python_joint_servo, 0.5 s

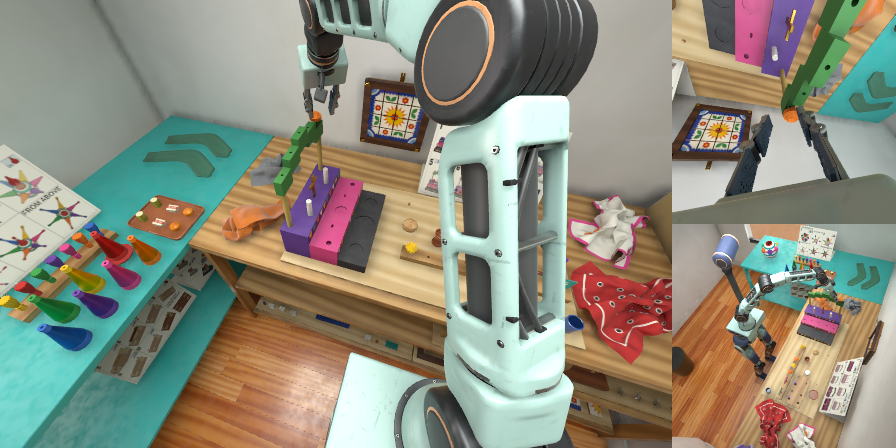R joints -25 35 18 67 -20 51 15, 624 401 391, 44 22 -87, -51 86 -4, 45. Torso joints 442. Base. Camera -9 158 751, 59 19 -79, 30 -95 0
arm.servo_j([-0.437, 0.618, 0.317, 1.177, -0.353, 0.888, 0.260])
arm.gripper.move(0.045)
torso.move(0.442)
base.move(0.000, 0.000, 0.000)

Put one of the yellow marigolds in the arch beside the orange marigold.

arm.servo_j([-0.144, 0.396, 0.429, 1.667, -0.195, 0.624, -0.034])
